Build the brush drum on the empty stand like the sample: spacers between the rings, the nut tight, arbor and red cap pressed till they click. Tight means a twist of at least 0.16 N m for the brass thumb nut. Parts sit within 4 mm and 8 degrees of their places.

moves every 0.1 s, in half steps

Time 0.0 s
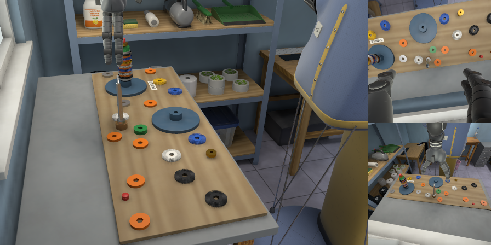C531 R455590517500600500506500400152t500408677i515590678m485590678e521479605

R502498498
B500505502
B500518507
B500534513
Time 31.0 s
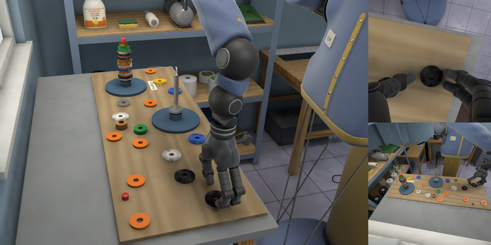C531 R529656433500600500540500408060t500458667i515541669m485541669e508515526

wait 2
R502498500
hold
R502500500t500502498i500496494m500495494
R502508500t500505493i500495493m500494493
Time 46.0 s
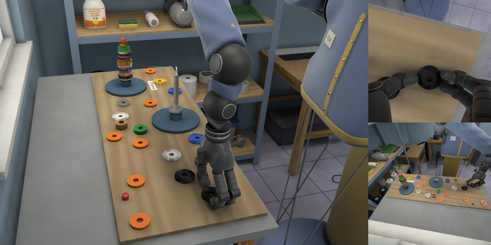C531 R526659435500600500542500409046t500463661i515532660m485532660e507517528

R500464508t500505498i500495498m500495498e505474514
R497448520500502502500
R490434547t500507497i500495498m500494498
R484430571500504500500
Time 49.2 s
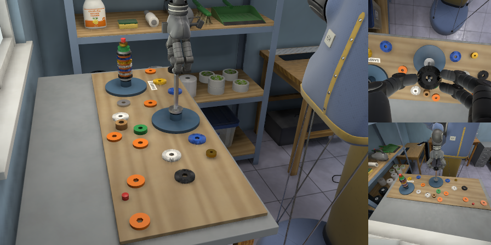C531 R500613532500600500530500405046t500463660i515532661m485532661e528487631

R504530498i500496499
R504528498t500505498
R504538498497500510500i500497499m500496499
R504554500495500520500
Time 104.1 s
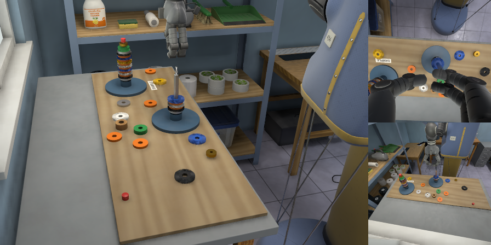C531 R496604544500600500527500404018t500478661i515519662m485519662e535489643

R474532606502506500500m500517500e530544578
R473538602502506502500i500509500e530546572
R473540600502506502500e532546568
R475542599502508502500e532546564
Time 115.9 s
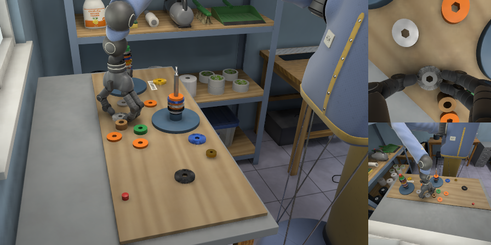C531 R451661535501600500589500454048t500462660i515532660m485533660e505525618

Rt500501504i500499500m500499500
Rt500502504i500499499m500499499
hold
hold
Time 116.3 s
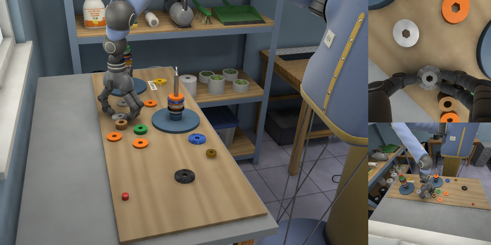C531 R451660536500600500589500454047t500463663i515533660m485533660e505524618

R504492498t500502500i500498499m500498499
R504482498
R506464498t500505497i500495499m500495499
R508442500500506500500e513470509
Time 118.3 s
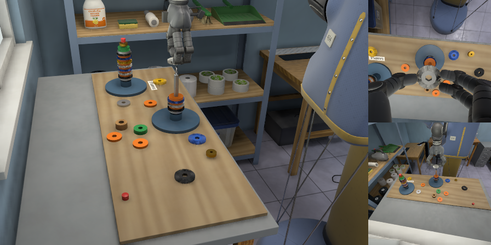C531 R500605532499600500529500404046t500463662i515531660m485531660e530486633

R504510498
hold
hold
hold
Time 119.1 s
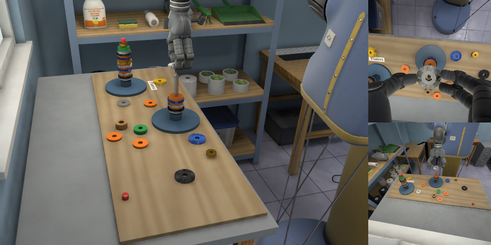C531 R500610531498600504529504404046t500463662i515531660m485531660e528487629

R502538496e481520489
R502534500e486520497
R504530500e488520501
R502544498498500500500e482534507
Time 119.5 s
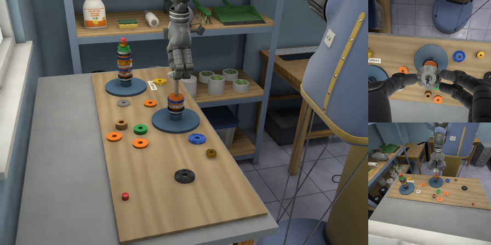C531 R500618531498600504529505404046t500463662i515531660m485531660e524490627

R502564498496500498500e475548511
R502574500494500496500e473556513
R502568500494500498500e477552513
R502546498
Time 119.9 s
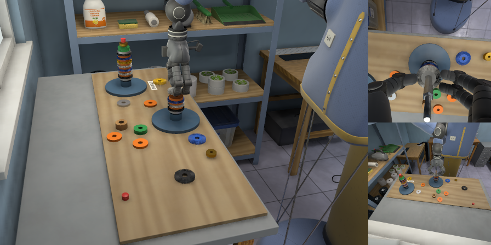C531 R500633532500600501529501404046t500463662i515531660m485531660e519500628

R504524498498500500500
R504506498
R502500498
hold
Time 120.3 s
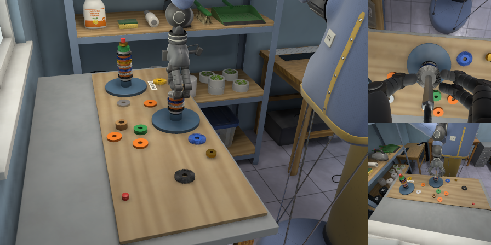C531 R500635532500600500529500404046t500463662i515531660m485531660e518502629

hold
Rt500508498i500493498m500493498
R502496498t500503499i500498499m500498499
R502494498t500499501i500501500m500501500
R502490498t500498503i500503500m500503500
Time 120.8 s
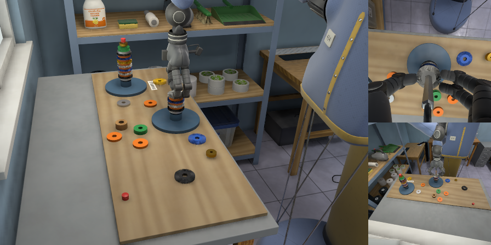C531 R500634531500600500529500404046t500462662i515531660m485531660e518502629

R502474500t500497504
R504454500t500499500i500504503m500504503
R504424500t500502497e531460514
R504400500m500502502e541448516
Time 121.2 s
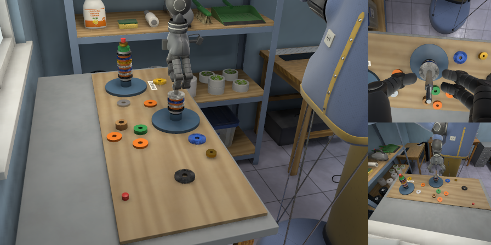C531 R500623532500600500529500404051t500462662i515535662m485536662e522497631

R502384500i500501500e545442516
R496390492500498500500e538448506
R474428463502488500500e506464470
R454478434502480500500e472488433
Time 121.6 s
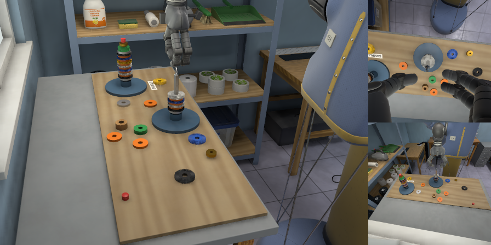C531 R497605528499600500534500406051t500463661i515536662m485536663e529486630

R444528419502474498500e449510415
R444556421500472500500e443528417
R452574430500472502500e444540425
R459582438500474502500e444548431
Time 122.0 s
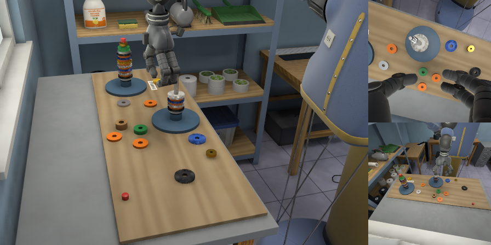C531 R486617512500600501551500414051t500463661i515536662m485536663e518490612

R461590442498474502500e446554433
R461594442498474502500e448560435
R463594444498474502500e454560434
R463594446498476502500e458560434
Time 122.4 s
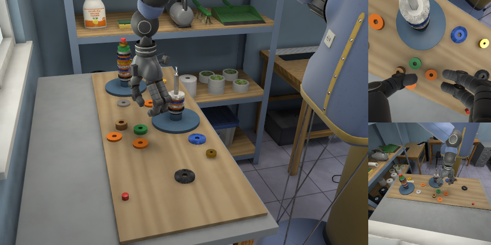C531 R478636500501600500566500425051t500463661i515536662m485536663e508500597

R469594454498478502500
R476590463498482502500
R487576481
R496556492
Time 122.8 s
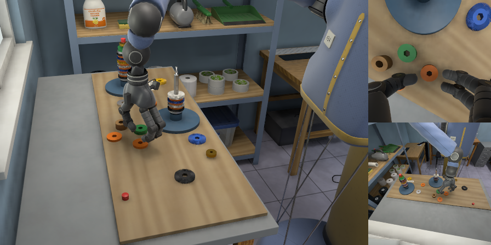C531 R473654494501600500573500432051t500463661i515536662m485536663e502512586

R502530498
R502512498500498502500
R502502498e498502494
Re500498496
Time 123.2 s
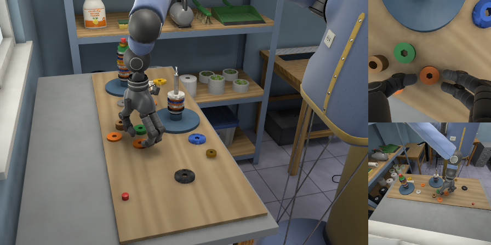C531 R473657494500600500574500433051t500463661i515536662m485536663e501515585

hold
hold
hold
R502510500t500504497i500496498m500496498
R502522500t500505497i500495498m500495498
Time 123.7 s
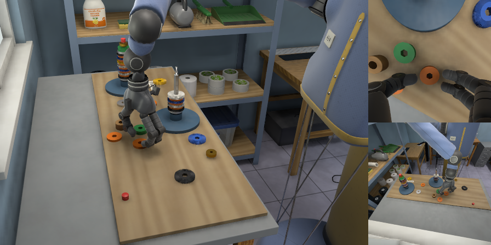C531 R473657494500600500574500433049t500463661i515535662m485535662e501514585

R502522498m500496498
R502512498i500495499m500497499
R502504498t500501500i500495500m500494500
Rt500506500i500495500m500495500
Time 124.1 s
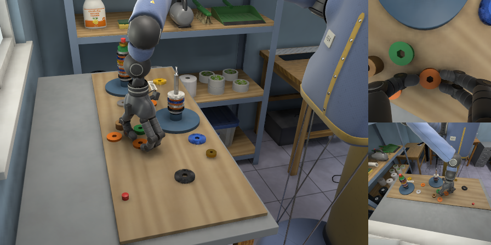C531 R473661494500600500574500433040t500467658i515529660m485530660e500517584

Rt500501500i500500499m500500499
Rt500504499i500498499m500498499
R502498500m500498498
R502490498m500497499
R502480498
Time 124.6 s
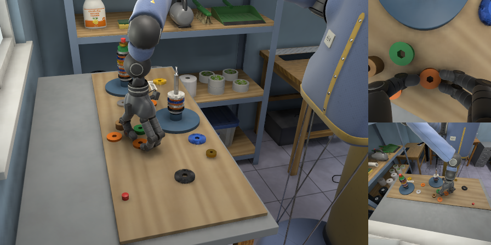C531 R473660494500600500574500433038t500469659i515529660m485530660e500517585

R504462500500502500500t500504499i500497499
R506442502500506500500m500496499
R508416508500510500500e521452521
R511394513500516500500t500506498i500496499m500495499e530436528
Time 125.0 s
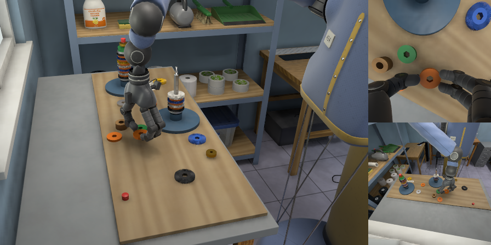C531 R474649495500600500571500430038t500469659i515529660m485530660e503510588

R515384515500520500500
R517382515502520500500t500507497i500495498m500494498
R517384519502520500500
R523386525502522498500t500508497i500493498e538444540
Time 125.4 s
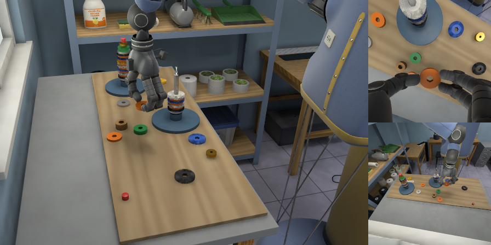C531 R476626499499600500561500421038t500469659i515529660m485530661e510497596

R534396540500524498500m500493497e543448554
R545408554500526498500e546456568
R556430573502526498500t500509496i500492497m500492497e546468582
R565450583502524498500
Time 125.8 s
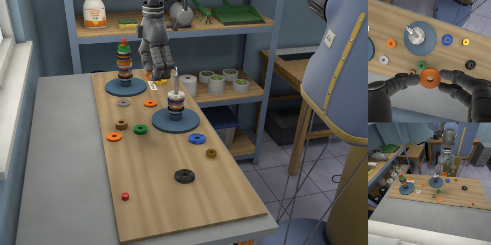C531 R485607510499600499545500411038t500469659i515529661m485530661e520487610

R569472588502522498500t500510496m500491497
R567488587500520498500
R558502573502518498500e534508580
R545508556502514498500
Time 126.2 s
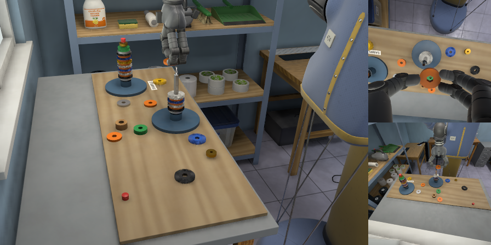C531 R497604528499600499532499405038t500469659i515529661m485530661e528487630

R528512529
R511512509
R504508500502500500500
hold
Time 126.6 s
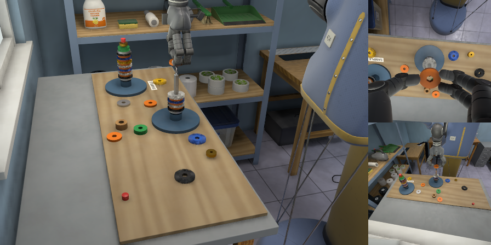C531 R500606532500600500529500404038t500469659i515529661m485530661e529488633

hold
R502496498
R502500498
R500518498
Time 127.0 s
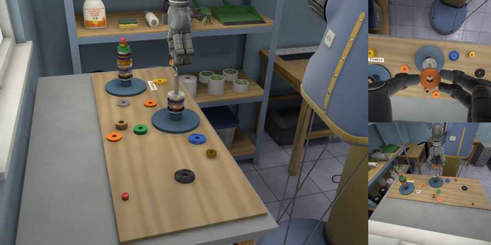C531 R500606532500600500529500404038t500469659i515529661m485530661e529488633

R500536498
R502542498
R502536498e486522503
R504530498e490516505
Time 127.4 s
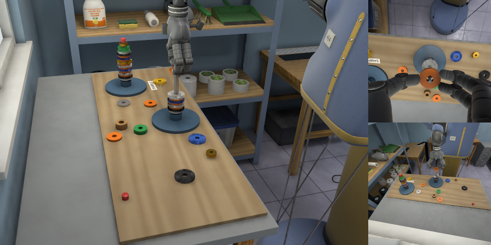C531 R500614532500600500529500404038t500469659i515529661m485530661e526492632

R504530498e488520503
R502548498e480532499
R502568498e472542498
R502568498e472544498
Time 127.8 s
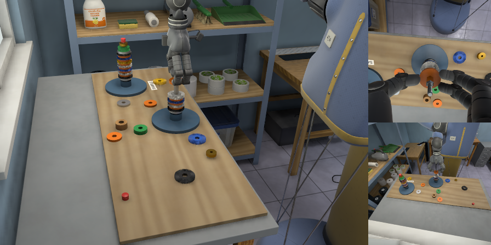C531 R500625532500600500529500404038t500469659i515529661m485530661e522497631

R502556498e478536501
R504532498
R504512498
hold
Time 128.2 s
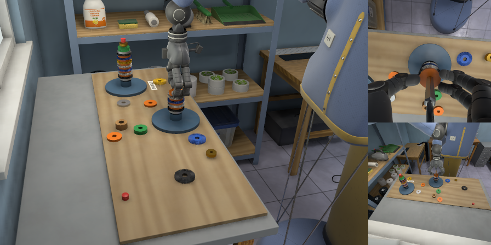C531 R500633532500600500529500404038t500469659i515529661m485530661e519502630

hold
hold
R502496500t500505498i500496499m500496499
R502494498t500500499i500499500m500499500
R502494498t500498500i500502500m500502500
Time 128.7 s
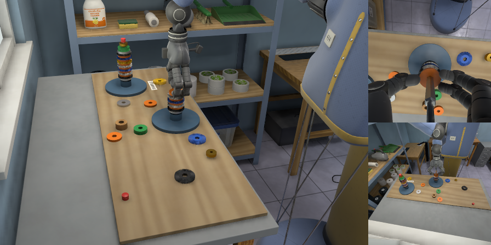C531 R500633532500600500529500404038t500469659i515529661m485530661e519502630

R502490498t500497500i500503500m500503500
R502474498t500495500i500506500m500505500
R502452498t500493506i500511508m500510508
R504422498t500492508e531460514
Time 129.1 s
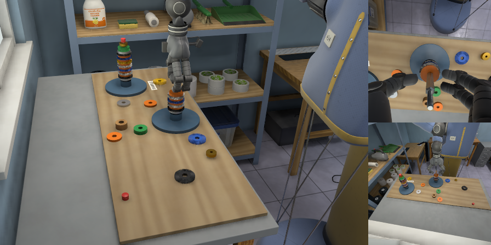C531 R500626532499600500529500404053t500462662i515538665m485538665e521500631

R502398500t500494507e541448516
R500386506i500501502m500501502e547444519
R497392518e548454527
R491434553500502498500e547482552
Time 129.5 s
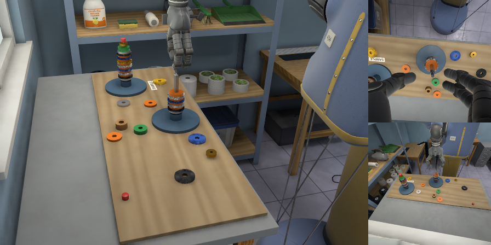C531 R500604535499600500529500404060t500458668i515541669m485541669e530488635

R481478589500504498500e546512576
R478512611500506498500e543532586
R478526611502506500500e536540582
R480538603e530546574
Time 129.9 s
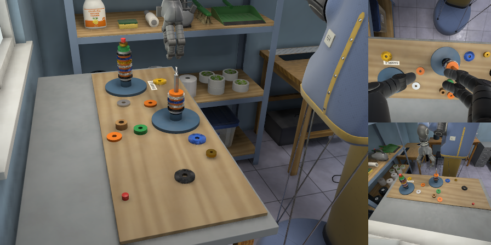C531 R494607558500600499525499403060t500458667i515541669m485541669e539493652

R481546599502504502500e530550570
R483556595502506500500e528554567
R483562595502506500500e527556563
R481566591502506502500e525558557
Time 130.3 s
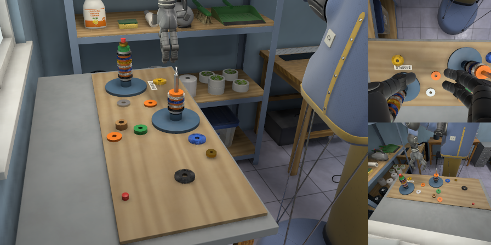C531 R490620578501600499522499402060t500458667i515541669m485541669e545503666

R481566589502506502500e525556553
R483568587502506502500e527556551
R483568589e529554549
R483566589500504502500e528554545
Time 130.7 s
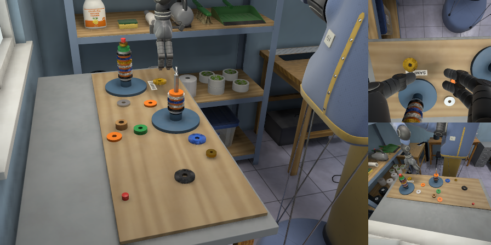C531 R485634597501600500519499402060t500458667i515541669m485541669e550514676

R483566587500506502500e526552541
R486572575e520550533
R487574563502504502500e509552524
R492566536e501554518
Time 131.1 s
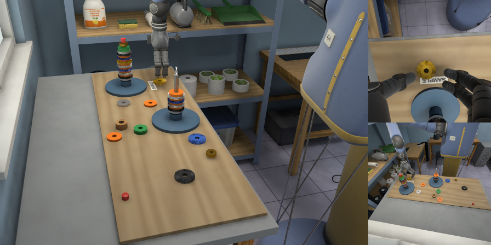C531 R482650612501600500515500401060t500458667i515541669m485541669e554524683

R499552514e497554514
R502528500e496536508
R502510498
hold
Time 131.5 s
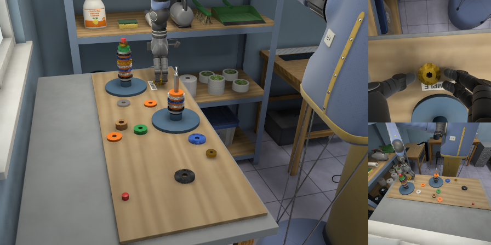C531 R481656613500600500515500401060t500458667i515541669m485541669e554531685

hold
hold
R502510500t500504495i500495493m500495493
R502522500t500505493e498528506
R504522500i500495493m500495493e498538508
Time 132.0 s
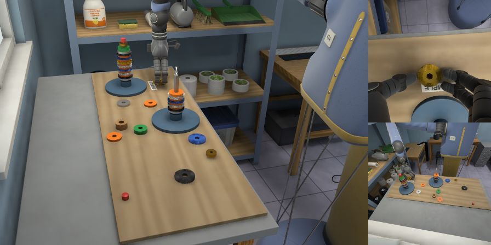C531 R481658613500600500515500401052t500461663i515536664m485536664e553533685

R504514500i500496497m500496497e500532508
R502504498t500501498i500496498m500496498
Rt500501500i500501500m500501500
Rt500501505i500499500m500499500
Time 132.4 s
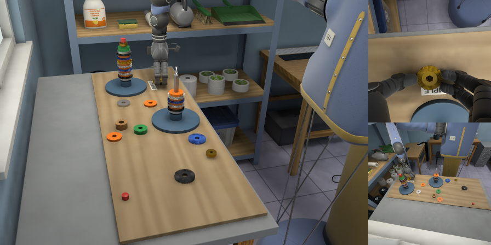C531 R481661613500600500515500401048t500463660i515533661m485533661e553536686

Rt500501505
Rt500503500i500497499m500497499
Rt500503497
Ri500497499
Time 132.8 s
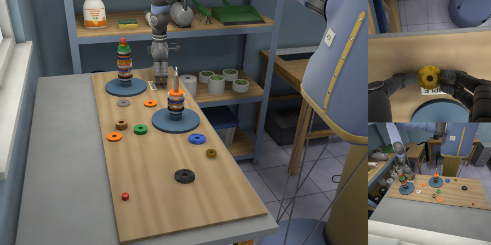C531 R481660613500600500515500401047t500463662i515533660m485533661e553536686

R504492498t500504498m500497499
R504480498i500496499m500496499
R504464492t500505498i500495499m500495499
R505450482t500505497
